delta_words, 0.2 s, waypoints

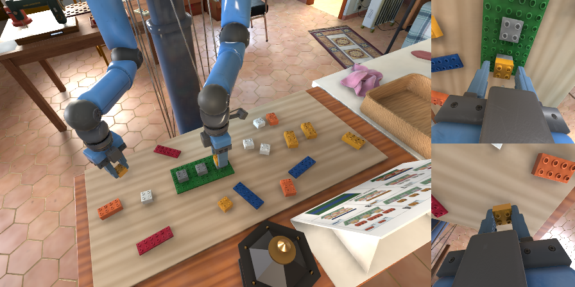R -344 566 407, -1 100 0, -57 -1 -82, 30. L -31 572 444, 0 100 -1, -36 0 93, 48. Base. Camera 1432, -6 75 66, 100 7 0

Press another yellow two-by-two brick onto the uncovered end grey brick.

R right 59 up 3 near 4 ccw 17 tipright 1 close 30 L right 4 up 21 near 2 ccw 2 B500500500
